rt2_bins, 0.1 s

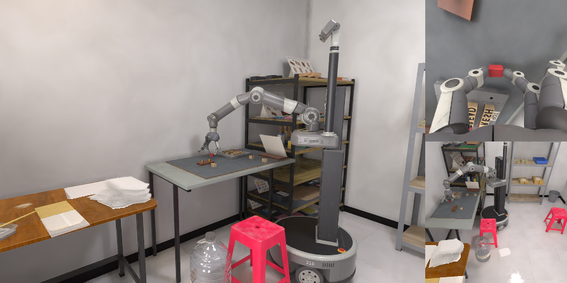R 782 23 59, 6 -2 -100, 97 -22 6, 28, tips 0 -27 176, 30 112 167, 0 24 178, -30 118 163. Base. Camera 27 1887 491, 37 -91 -17, -93 -37 -1

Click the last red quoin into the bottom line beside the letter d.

0 115 114 136 128 128 125 233 128 128 128 128 128 128 128 128 128 128 130 126 128 128 128
